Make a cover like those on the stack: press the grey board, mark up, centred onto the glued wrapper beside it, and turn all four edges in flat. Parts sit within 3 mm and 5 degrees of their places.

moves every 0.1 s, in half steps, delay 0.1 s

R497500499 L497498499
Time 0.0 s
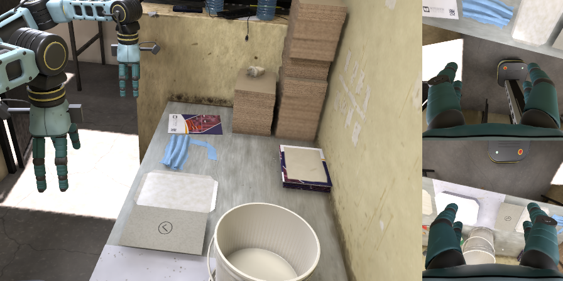C532 R435613397500600500488500599112t519434631i519566631m481566631r481434631e396564331 L447626517500600500512500401112t519566631i519434631m481434631r481566631e376582544

B503502499
B510506495
L500500500 B520511490
B530516484
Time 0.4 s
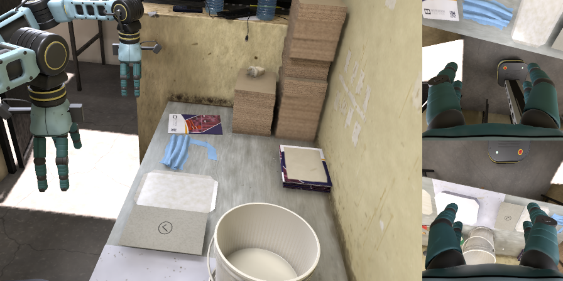C532 R436613397500600500489500599112t519434631i519566631m481566631r481434631e397564332 L449625517500600500511500401112t519566631i519434631m481434631r481566631e378582545

B540521480
R504500502 B547526476
B553529474
B556530472
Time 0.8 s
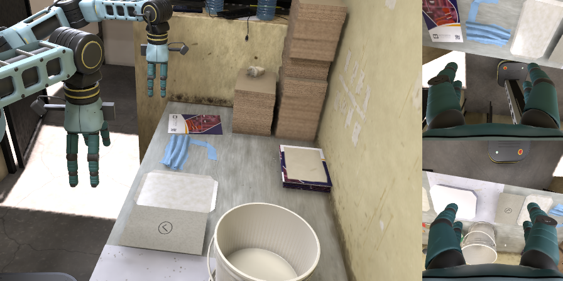C532 R451613402500600500495500600112t519434631i519566631m481566631r481434631e406564338 L471626521500600500505500400112t519566631i519434631m481434631r481566631e399582551

B558530471
B557530471
B555529472
B550527475
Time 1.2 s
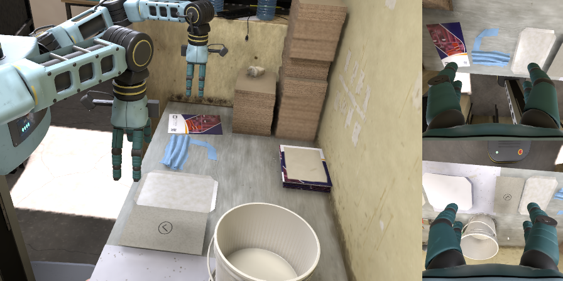C532 R471613407500600500503500600112t519434631i519566631m481566631r481434631e420564347 L501626524500600500497500400112t519566631i519434631m481434631r481566631e430582560

B544524478
B536520482
B526514487
B516509492
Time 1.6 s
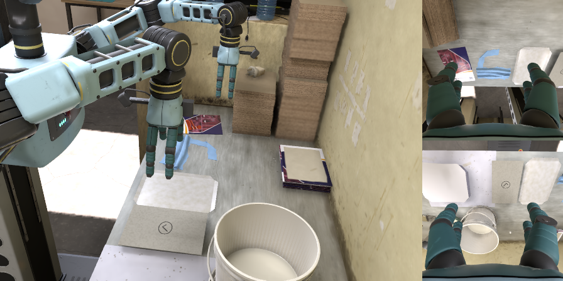C532 R486613410500600500509500600112t519434631i519566631m481566631r481434631e432564353 L522626525500600500491500400112t519566631i519434631m481434631r481566631e456582566

hold
hold
hold
hold
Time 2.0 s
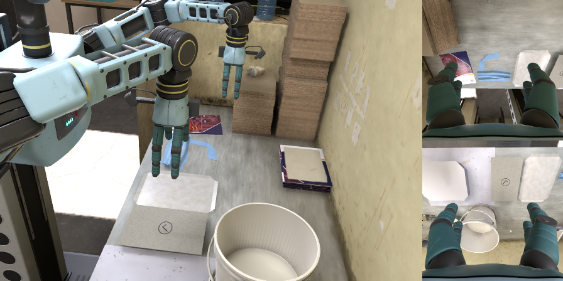C532 R487613410500600500510500599112t519434631i519566631m481566631r481434631e435564354 L525626525500600500490500401112t519566631i519434631m481434631r481566631e462582567

hold
hold
hold
hold
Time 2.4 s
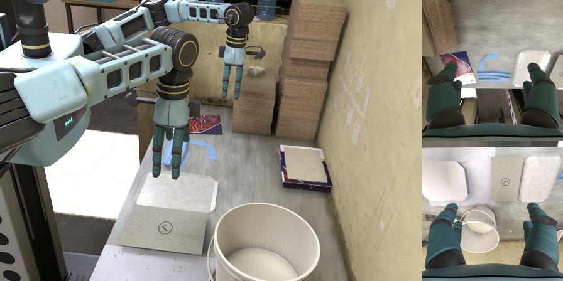C532 R488613410500600500510500599112t519434631i519566631m481566631r481434631e435564354 L525626525500600500490500401112t519566631i519434631m481434631r481566631e462582566

hold
hold
hold
hold
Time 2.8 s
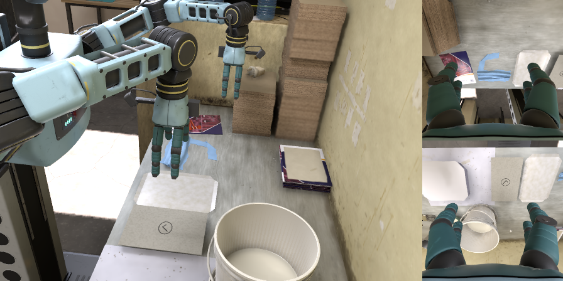C532 R487613410500600500510500599112t519434631i519566631m481566631r481434631e435564354 L525626525500600500490500401112t519566631i519434631m481434631r481566631e462582566

hold
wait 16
R493506500500488500500t500508500i500492500m500492500r500508500 L491500487t500492500i500508500m500508500r500492500
R490514499497478499500t500512500i500488500m500488500r500512500 L484502475498500501500t500488500i500512500m500512500r500488500
R486520500497466499500t500511500i500489500m500489500r500511500 L478504462497500499500t500489500i500512500m500512500r500488500
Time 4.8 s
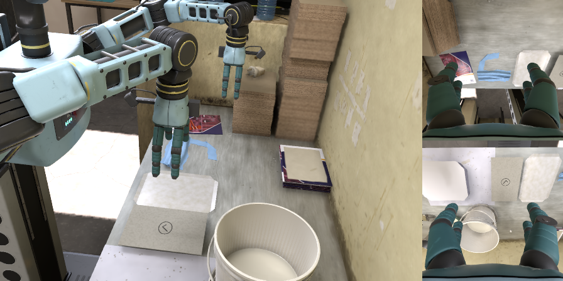C532 R487613410500600500509500600112t519436631i519564631m481564631r481436631e435564354 L525626525500600500490500401112t519564631i519436631m481436631r481564631e462582566

R486524500497460499500t500511499i500490499m500490499r500510499 L476504456t500489500i500511500m500511500r500489500
R487528501497456499500t500511499i500489499m500489499r500511499 L473506451496500500500t500489499i500511500m500511500r500489500
R487532501497450499500t500511493i500489496m500489496r500511496 L470506446496500500500t500489495i500511496m500511496r500489496
R487536501496444500500t500514486i500488489m500488489r500512489 L467508438494500502500t500488487i500511490m500511490r500489490
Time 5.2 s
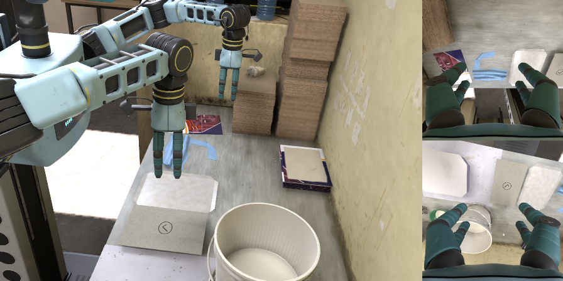C532 R486617410500600498490502600081t519452631i519550631m481550631r481450631e435566353 L522627518500600499490499401082t519548631i519450631m481450631r481550631e462582566

R487542501494438499500t500516483i500483482m500483482r500517482 L464510433t500484483i500515484m500515484r500485484
R486546500494432499500t500513486i500485484m500485484r500515484 L460512426494500502500t500487485i500515484m500515484r500485484
R487550501495426496500t500509491i500489488m500489488r500511488 L455514419493500500500t500490490i500512487m500512487r500488487
R487556501495418496500t500508496i500491493m500491493r500509493e504522488 L452518410493500500500t500491494i500509491m500509491r500491491e516492478
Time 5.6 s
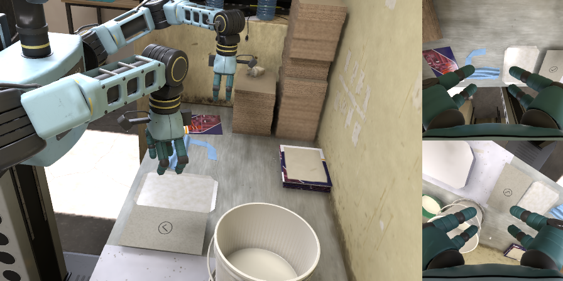C532 R484623410501600496460504592044t519471614i519531616m481531616r481469616e436568352 L517628509500600496490496401046t519530614i519467618m481467618r481533618e463582565

R487560501495412496500t500510498i500492496m500492496r500508496e503524486 L448522405493500500500t500490497i500508495m500508495r500492495
R487566499496406493500t500509499i500491498m500491498r500509498e500528486 L447526399491500501500t500491499i500509498m500509498r500491498
R488568500496402493500i500494499m500494499r500506499 L444528394491500501500t500495500i500506499m500506499
R490572499497396492500i500495500m500495500r500505500 L441532390489500502500t500497501i500505500m500505500r500495500
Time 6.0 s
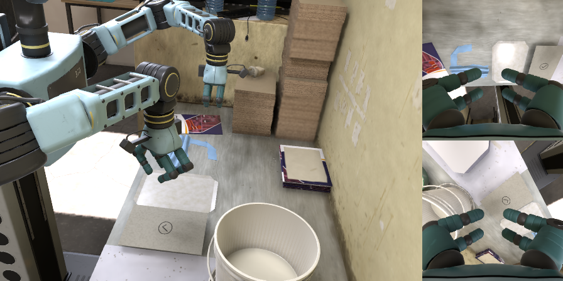C532 R482632411505600495424507565023t519482609i519521610m481521610r481479610e437572350 L510631495500600493490493401024t519518609i519478609m481478609r481522609e466581561

R490574499497394492500t500503499i500496498m500496498r500504498 L439536387489500502500t500499500i500502499m500502499r500498499
R490574499499390491500t500500501i500498500m500498500r500502500 L439544387489500502500t500495497i500507496m500507496r500493496
R491574501499390491500t500499500e489544476 L440548389491500501500t500500499i500502500m500502500r500498500
R493574500501392490500e485542476 L442554392491500501500t500501501e537506436
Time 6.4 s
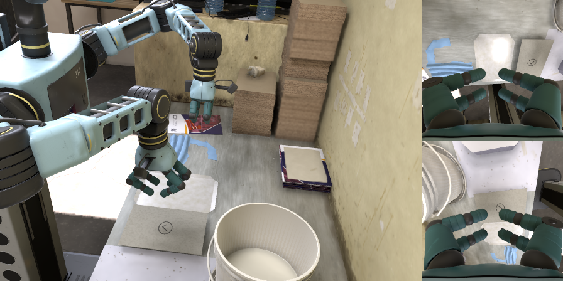C532 R481643410511599498402511515014t519485609i519516608m481516608r481484608e436579346 L501637478499599489490489401015t519515608i519484608m481484608r481516608e471581554

R493572500502394492500e483540478 L445558395491500501500e535508432
R494570499505398492500e483542478 L448564405488500500500t500501501e532514435
R494568499505402492500e486542483 L453568412
R497564499505408492500e488536484 L457572423490502499500
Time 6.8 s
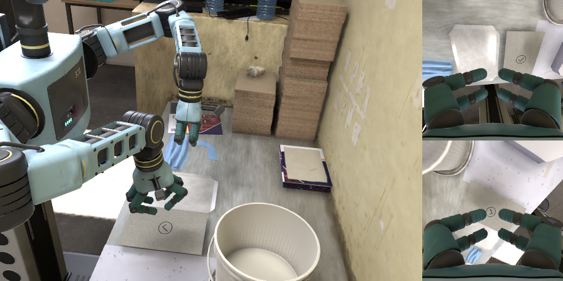C532 R481655411514599506409515460016t519484609i519516609m481516609r481484609e434585343 L493645461498599485490485402015t519516609i519484609m481484609r481515609e477582544

R497560499505414492500e490530488 L462574434491500501500
R497554499506420494500 L470576446491500501500
R497548499505426497500 L476572456491500501500
R497544499505434497500 L481570467
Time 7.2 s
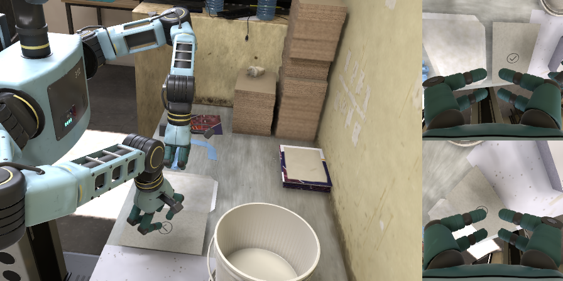C532 R481664410512598515438519424016t519484609i519516609m481516609r481484609e433590341 L487657450498598481490481402015t519516609i519484609m481484609r481515609e480586535

R498540501505440497500 L485566476493500500500
R498536501505448497500 L490562485
R498532501503452498500 L492558491494500499500
R498530501503456498500 L494552494
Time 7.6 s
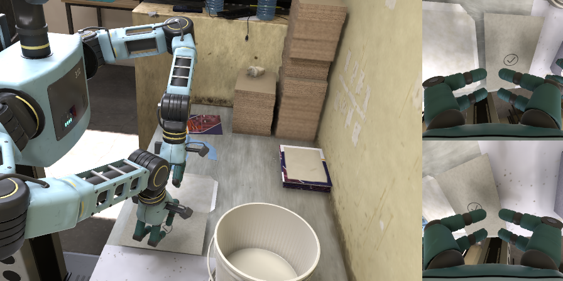C532 R480671410507597521467522408016t519484609i519516609m481516609r481484609e433593341 L484667445497598478490478403015t519516609i519484609m481484609r481515609e482591530

R498526501502460499500 L496546498
R498518501502472499500 L497532499497500499500
L498518501
hold
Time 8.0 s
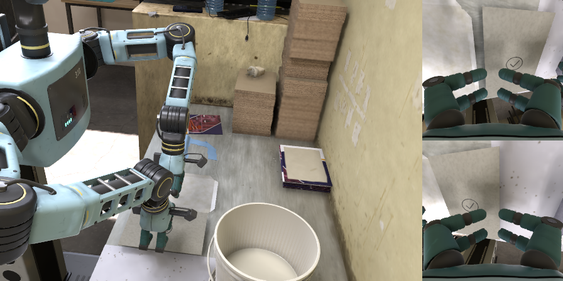C532 R480675410503597524488524404016t519484609i519516609m481516609r481484609e434595341 L484675444497597477490477403015t519516609i519484609m481484609r481515609e483595529

hold
hold
L498500501
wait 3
R498498504 L497498502
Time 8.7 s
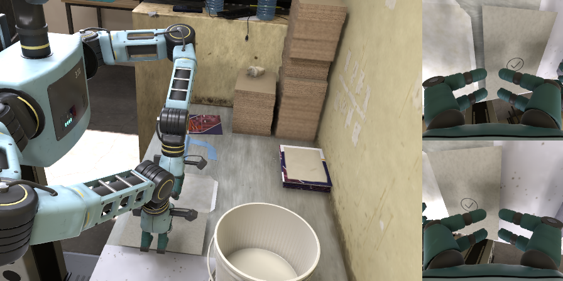C532 R480676410502597524490524403016t519484609i519516609m481516609r481484609e434595341 L484676444497597476490476403015t519516609i519484609m481484609r481515609e483596529

hold
hold
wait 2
R499516503 L499518503
R500534504 L499538503
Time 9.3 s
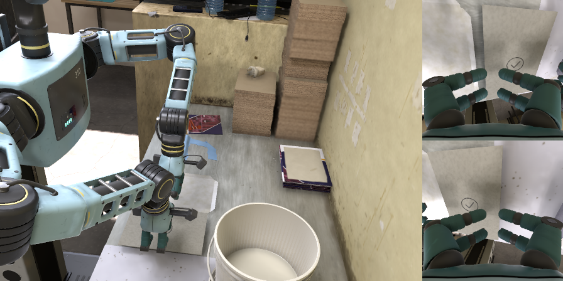C532 R480676411502597524490524403016t519484609i519516609m481516609r481484609e435595341 L484676444498597476490476403015t519516609i519484609m481484609r481515609e483595529

R500554504 L501558502
R500562504 L500564500e504528483
R498556504 L499558498
R497544507 L496544498
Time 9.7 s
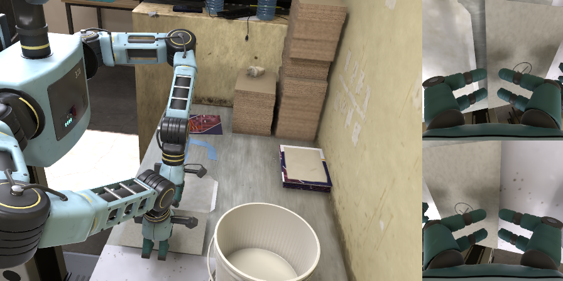C532 R481684411502597524490524403016t519484609i519516609m481516609r481484609e437598342 L484684444497597476490476403015t519516609i519484609m481484609r481515609e484599528

R498526508 L497526495
R499514510 L496512493
R500506512 L497504492
R499502513 L499500491
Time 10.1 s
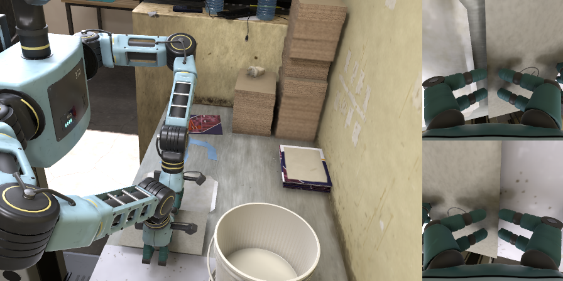C532 R481688412502597524490524403016t519484609i519516609m481516609r481484609e439600344 L484688443497597476490476403015t519516609i519484609m481484609r481515609e484602525

R499498510 L497500492
R498496508 L498498494
R499490506i500499500m500499500 L498490497
R499484506 L499482498i500501500m500501500
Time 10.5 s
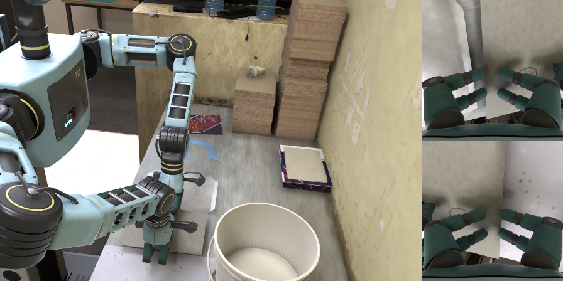C532 R481688413502597524490524403017t519484609i519517609m481517609r481484609e440600344 L484688442498597476490476403016t519516609i519483609m481483609r481515609e484602524

R499478506i500498500m500498500 L498476501
R498474508 L499474506
R500470522i500497499m500497499 L499472517i500502499m500502499
R502468537 L500470533i500503499m500503499
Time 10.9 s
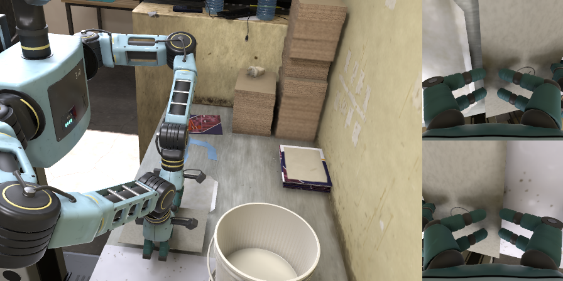C532 R481685414502597524490524403017t519484609i519517610m481517610r481484609e440599344 L484685442498597476490476403017t519516609i519483610m481483610r481515609e484600525

R505472559i500497498m500497498 L503472557
R507476581 L506478579
R508486604i500497498 L507486600
R510494622i500497498m500497498 L509496618i500503498m500503498
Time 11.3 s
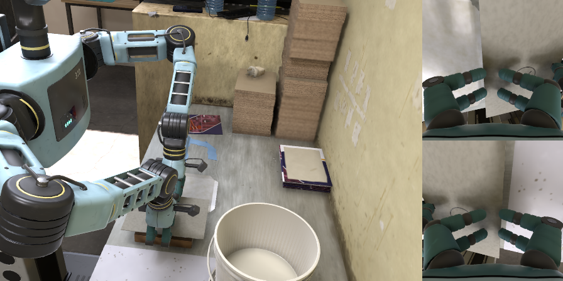C532 R482681422502597524490524403016t519484609i519516609m481516609r481484609e444598347 L485681451498597476490476403016t519516609i519483610m481484610r481515609e483598533

R511504631 L510504627e459490610
R510510634m500497498 L509512629i500504498
R508516628 L509516621m500503498
R506520617i500497499m500497499 L506520610
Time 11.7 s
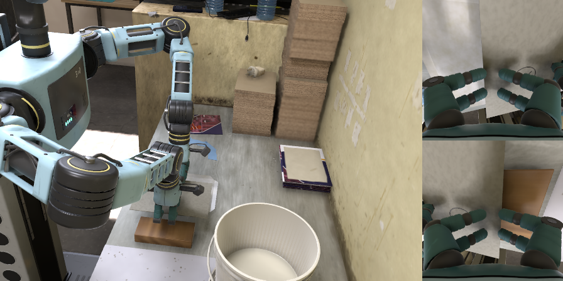C532 R484682440502597523490523403016t519484609i519516609m481516609r481484609e457598360 L487682470498597476490476404016t519516609i519484609m481484609r481515609e477596549

R506518598 L505520589
R505516578m500496499 L503518572
R503514557i500496498 L502516551m500504499
R503510541m500496498 L501512535i500504498
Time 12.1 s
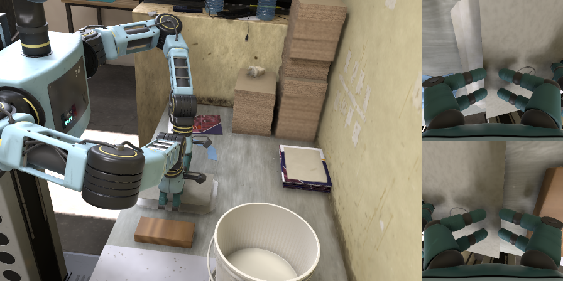C532 R485685455502597523490523403016t519484609i519516610m481516610r481484609e466601373 L488685484498597476490476404016t519516609i519484609m481484609r481515609e469597562

R500506526 L500508519m500504498
hold
Rm500495497
Ri500495498
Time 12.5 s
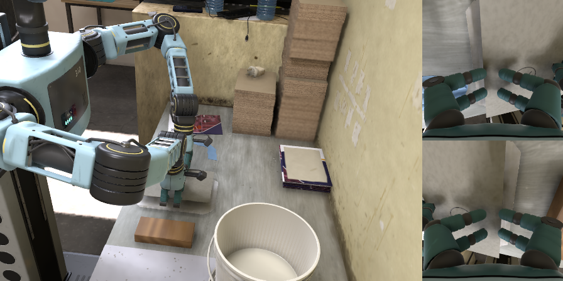C532 R486686459502597524490524403016t519484609i519516609m481516610r481484609e467602377 L489687488498597476490476403016t519516609i519484609m481484610r481515609e467598565

hold
hold
R498518501 L497516495i500505497
R497534499 L496532493
R497544499i500495497 L496542493m500505497
